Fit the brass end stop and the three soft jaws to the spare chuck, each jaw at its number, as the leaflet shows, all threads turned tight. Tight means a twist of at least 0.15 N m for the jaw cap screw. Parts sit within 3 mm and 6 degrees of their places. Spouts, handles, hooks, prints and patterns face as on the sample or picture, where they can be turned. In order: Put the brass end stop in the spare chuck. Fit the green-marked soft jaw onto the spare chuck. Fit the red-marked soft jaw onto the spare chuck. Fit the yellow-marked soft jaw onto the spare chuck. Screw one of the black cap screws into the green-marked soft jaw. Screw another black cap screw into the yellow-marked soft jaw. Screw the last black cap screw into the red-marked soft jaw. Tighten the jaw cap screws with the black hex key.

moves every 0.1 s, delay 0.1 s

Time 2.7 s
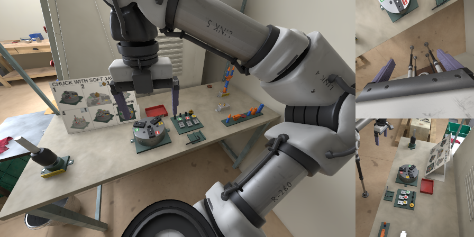C542 R484552309500600499599500517110e562531287

hold
Re499505507
Re498512517
Re497516522
Re497512516
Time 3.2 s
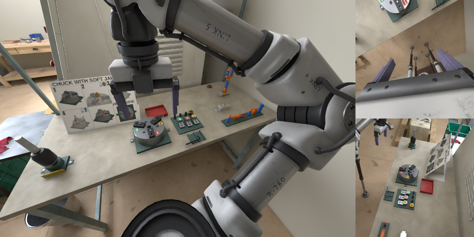C542 R484552309500600499599500517110e561536293

hold
hold
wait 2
B500499500
B500495500
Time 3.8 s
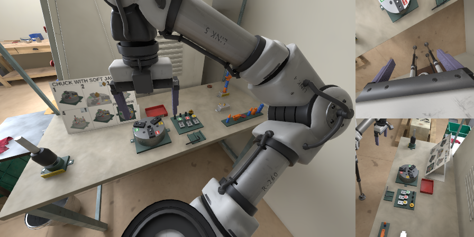C542 R484552309501600499599500517110e561537294

B499489500
B499482500
B498476500
B498471500
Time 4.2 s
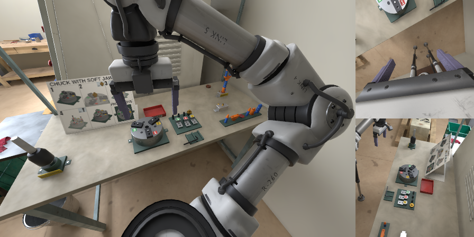C542 R484552309501600499599499517110e563537295

B498467500
B497464500
B497461500
B497459500
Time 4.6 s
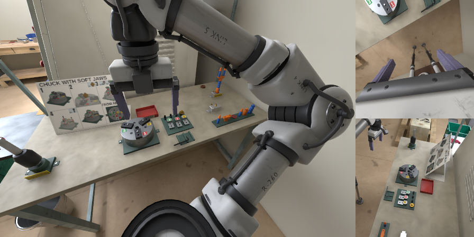C542 R484552309501600499599499517110e561537294

B497459500
B497461500
B498463500
B498465500
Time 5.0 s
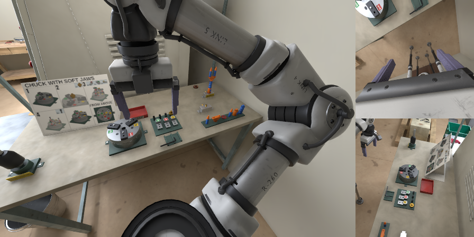C542 R484552309500600499599500517110e561537294

B498469500
B498474499
B498480499
B499486500
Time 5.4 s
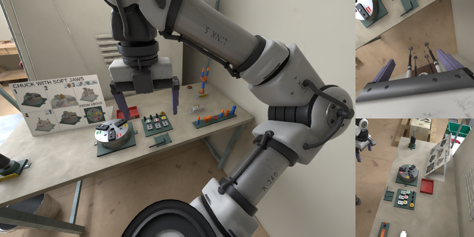C542 R484552309500600499599500517110e561537294

B499492501
hold
hold
hold
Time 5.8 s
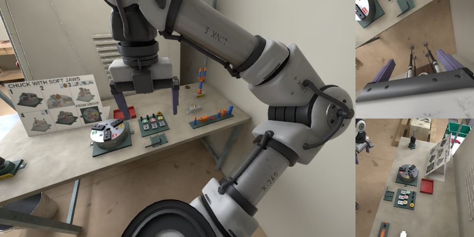C542 R484552309500600499599500517110e561537294

hold
hold
hold
R499503508500500500460
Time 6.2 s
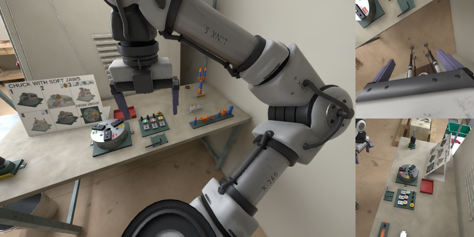C542 R484552309501600499599500517110e561537294

R497506518500500500460
R496510530500500500460
R494512540e491508517
R493515548500499500500e489508519
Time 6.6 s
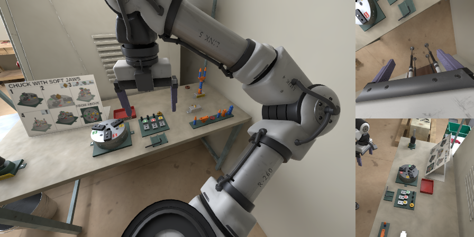C542 R483554317501600499599500517110e559539298

R493516552501499500460
R492517552501499500460e486502515
R492517552501499500460e485496511
R493517552e484500514
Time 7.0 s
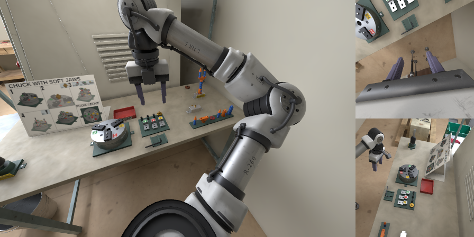C542 R479561338501600499598500518053e554541306

R493519553e482507519
R493523551e482512521
R493527549e482514521
R493531546501499500500
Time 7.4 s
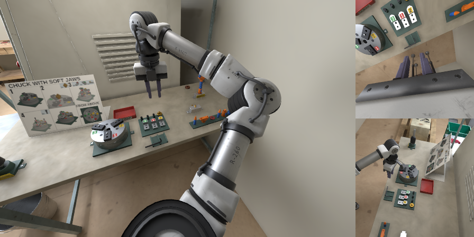C542 R476570360501600499598500519027e546543314

R493535543
R494538540
R495540538502499501500
R495541537
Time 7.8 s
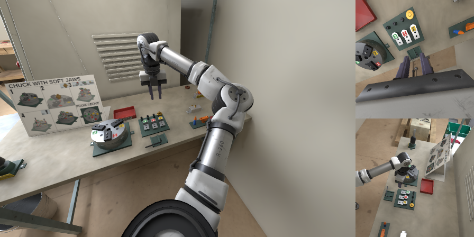C542 R473585379501600499598500519027e538551322

R495542537
R494542537
R494540536501499500500
R496537528
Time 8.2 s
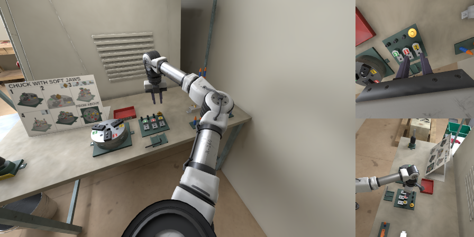C542 R471605397500600499598500520027e527563330

R497534519
R499528511
R499521504
R500511501
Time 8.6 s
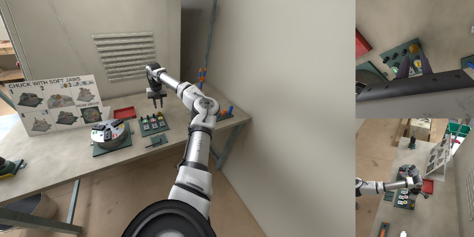C542 R470617404500600500598500521027e524568332

hold
R500500500
hold
hold
hold
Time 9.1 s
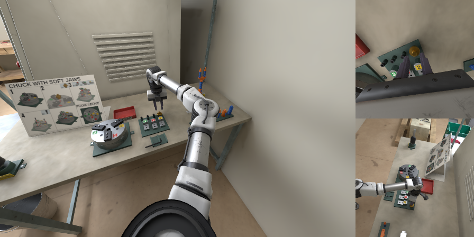C542 R470620404500600500598500521027e524570332

hold
R499505500
R499511500499500500500
R499515500
R500515500
R500515500
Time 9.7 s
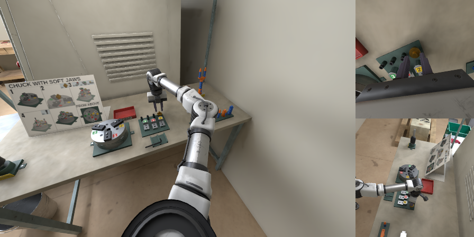C542 R469625404500600499598500521027e524572333

R500513500500500500473
R500507500
hold
hold
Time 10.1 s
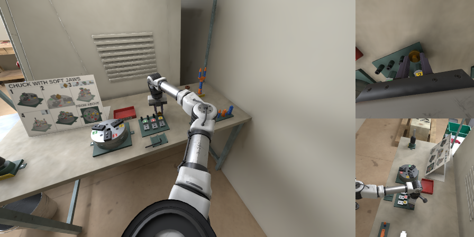C542 R469629404500600499598500521018e525574333

hold
hold
R500498500
R500491500
R499483500
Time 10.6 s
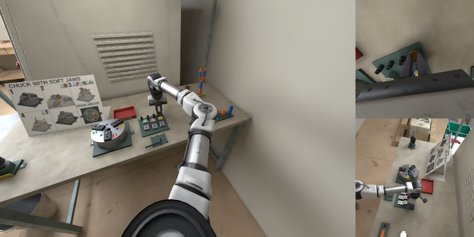C542 R469628404500600499598500521013e525573333

R497475499
R494471495
R482474486
R470479477500499500500
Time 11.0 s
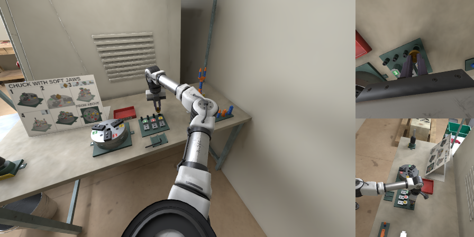C542 R467618402500600500598500521013e524569333

R462483472500498500500
R458483470
R457483468500499500500
R457484468500498500500
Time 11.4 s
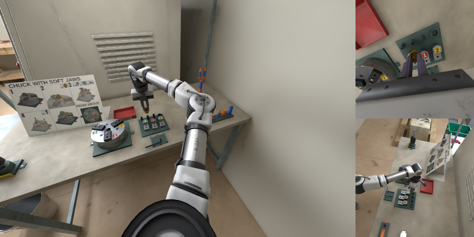C542 R448609388500600500597500523013e518563333

R457485468
R457487468499499500500
R456490468
R455493467500498501500
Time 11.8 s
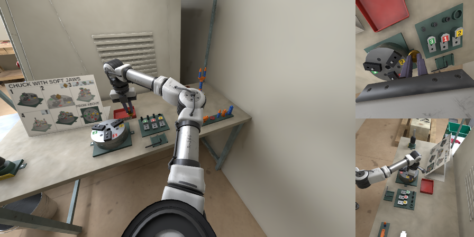C542 R432604376501600500597499525013e511561334

R456496467
R458499469500499500500
R465504474500499500500
R473509480
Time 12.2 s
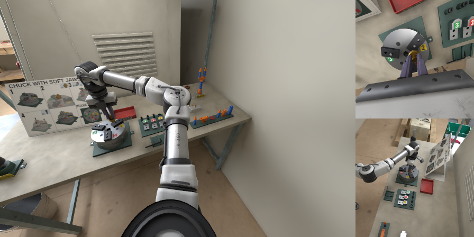C542 R413603362500600500596500527013e499559334

R484514488
R494516495
R499511499
R500503500
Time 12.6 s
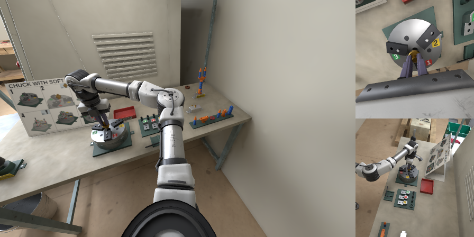C542 R407609357500600500596500527013e494561335

R500499500500499500500
hold
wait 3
R500500500
R500501501
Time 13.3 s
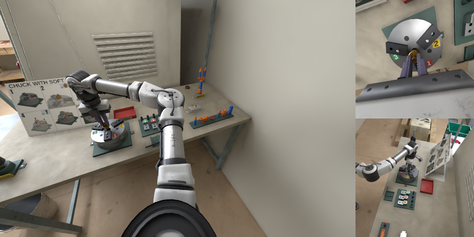C542 R407610358500600500596500528013e494562335

R500503501
R500504500
R501505500
R501505500
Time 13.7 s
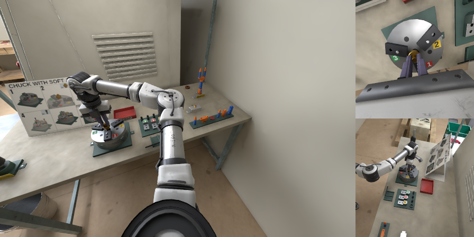C542 R407611358500600500596500528013e494562335

R500505500
R500505500
R500505500
R500506500
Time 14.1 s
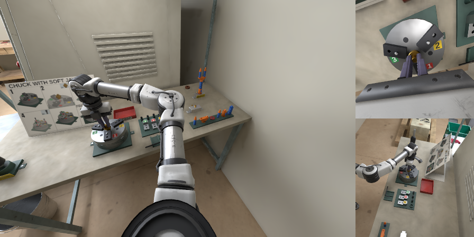C542 R408613358500600500596500528013e494563335

R500506500
R500505500
R500505500
R500504500
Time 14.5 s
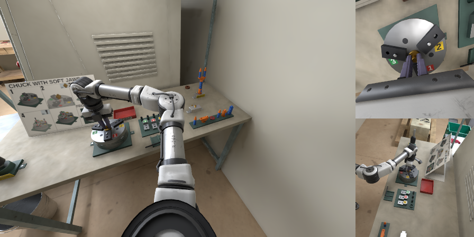C542 R407616358500600500596500528013e495565336

hold
R500500500
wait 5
R500500500500500500517
hold
hold
hold
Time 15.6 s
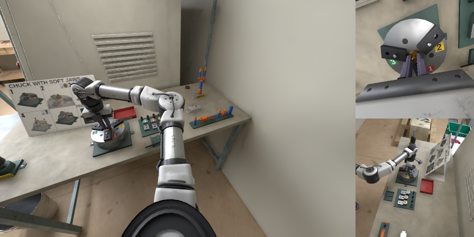C542 R407616358500600500596500528013e495565336

hold
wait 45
R499496500
R499488500
R501475501
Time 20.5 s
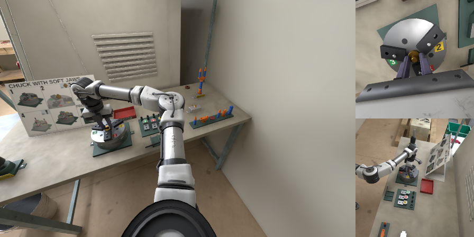C542 R408616358500600500596500528025e495565336

R504458502
R516461508501499501509
R532484518500499500500
R544498526500499499500
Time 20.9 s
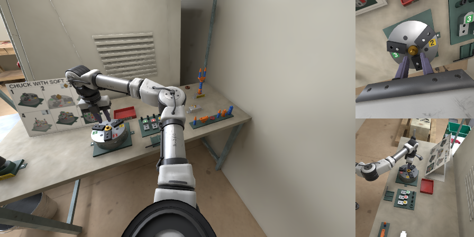C542 R410604360500600500596500529030e496559335

R547502526500498500500
R546507525500498500500
R545513525500498500500
R542521524500498500500
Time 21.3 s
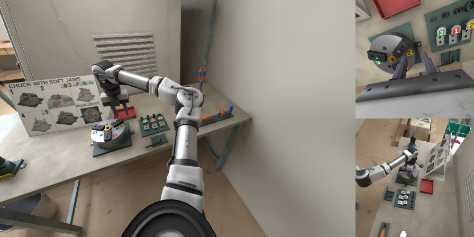C542 R432605372500600500595500531039e515561333

R539527521500498499500
R532530517500498499500
R522530513
R513528507
